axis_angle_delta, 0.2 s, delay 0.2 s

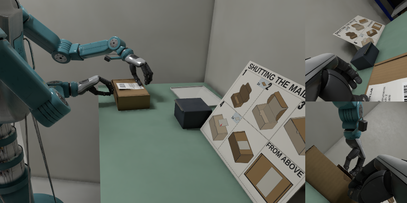R 443 39 51, 80 1 -61, 61 1 80, 0, tips 16 43 122, 21 55 124, 4 56 124. L 598 41 88, 23 -30 -93, -56 73 -38, 24, tips 15 -27 124, 21 -66 125, 4 -66 125. Base. Camera 298 -1008 476, 29 87 -40, 95 -30 4

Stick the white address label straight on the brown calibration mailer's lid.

right position: 1.1 -0.2 -0.5; rotation: -0.20 0.98 0.04 0.7; gripper: 0.8; thumb: -0.1 -0.8 0.2; index: 0.0 0.3 0.1; middle: 0.0 0.3 0.1
left position: -1.5 0.2 -0.6; rotation: 0.93 0.30 -0.22 0.3; gripper: 3.2; thumb: -0.4 0.8 0.2; index: 0.0 0.0 0.0; middle: 0.0 0.0 0.0
base: 0.0 0.0 0.0
